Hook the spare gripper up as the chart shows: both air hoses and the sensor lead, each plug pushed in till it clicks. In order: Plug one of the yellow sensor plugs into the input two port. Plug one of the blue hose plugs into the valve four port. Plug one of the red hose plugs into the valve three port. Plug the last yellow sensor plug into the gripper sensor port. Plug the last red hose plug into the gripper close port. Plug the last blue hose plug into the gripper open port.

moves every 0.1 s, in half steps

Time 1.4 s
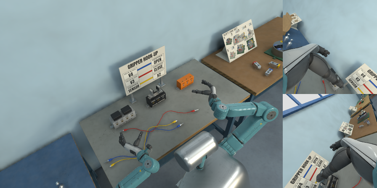C546 R557721469425503566566511575096t515488623i521606624m504606625e643741425 L450739404499511599600501501096t515512623i521394624m504394625e425771323

hold
Rm500498500
Ri498500500m500481499
Ri496500500m500456485
Ri495500500m501444462
Rm502457456
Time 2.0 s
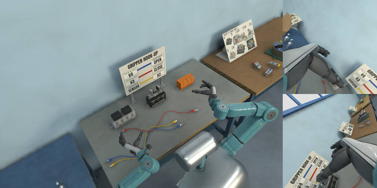C546 R557721469425503566566511575077t515488623i517605624m505554601e643741425 L450739404499511599600500501096t515512623i521394624m504394625e425771323

Ri498500500m502481468
hold
Rm501499493
Rm500500495
Lm500502500
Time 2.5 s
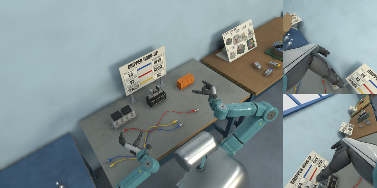C546 R557721469425503566566511575072t515488623i516605624m506544575e643741425 L450739404499512599600500501096t515512623i521394624m504394625e425771323

Li498500500m500519499
Li496500500m500544485
Li495500500m501556462
Lm502542456
Li498500500m502519468
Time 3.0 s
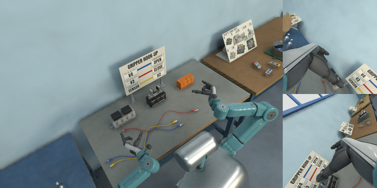C546 R557721469425503566566511575072t515488623i516605624m506544575e643741425 L450739404499512599600500501072t515512623i516396624m505454586e425771323

hold
Lm500502493
Li499501500m500500495
Rt500506501i499494501 Lt500494501i499506501
R498500502t500511501i499489501 L498500502t500489501i500511501
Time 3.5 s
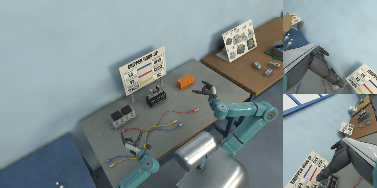C546 R557721469425503566566511575067t515491624i515602625m506544575e643741425 L450739404499511599600500501066t515509624i515399625m506456575e425771323

Rt500511501i500489501 Lt500488501i500514501
Rt500513500i500488500 Lt500487500i500513500
Rt500513500i500487500 Lt500488500i500513500
Rt500513500i500487500 Lt500487500i500512500
Rt500513500i500487500 Lt500487500i500513500
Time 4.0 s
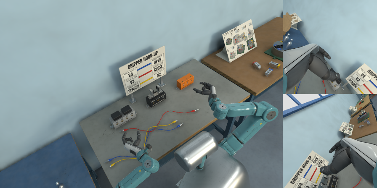C546 R557721469425503566566511575037t515510624i515582625m506544575e643740425 L450739404499512599600500501037t515490624i515420625m506456575e425771323

Rt500512500i500488500 Lt500488500i500512500
Rt500510500i500488500 Lt500490500i500510500
R496504500496498502500t500509500i500495500 Lt500491500i500505500
R490512501491492509500t500507500i500495500 Lt500499500i500504500
R484518503485486513500t500508498i501489498m500500499e506510504 Lt501484496i502519495m500500498
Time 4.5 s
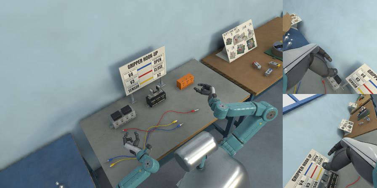C546 R556722469423503564564515576018t515524624i515570625m506544574e643741426 L450739404499511599600500501019t515477624i515431625m506456574e425771323

R478526502479482520500t500499500i500498500m500499500e508512501 Lt500498500i500502500m500501500
R472530498472478526500t500505499i500495499m500500499e511516507 Lt501491498i501507498m500500499
R466536494462472533500t501516496i502486496m500500497e511522511 Lt500504501i499491502m500500501
R461536487455470539500t500501500i500499500m500501500e511526513 Lt500503501
R456534479447466546500t500495501i499507501m500500501e511530515
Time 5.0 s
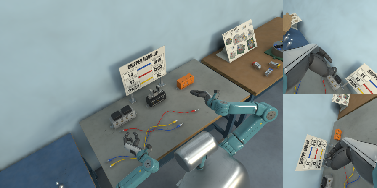C546 R546732467410495543533557575003t516534622i517558623m506544573e645746428 L450740404499512599600500501013t516473624i516434625m506456574e425771323

R454528471440464554500e513534517
R453516463432464561500e512538521
R455504455422462566500e510540523
R459488455413460570500e508544526
R469468454403460575500e506546528
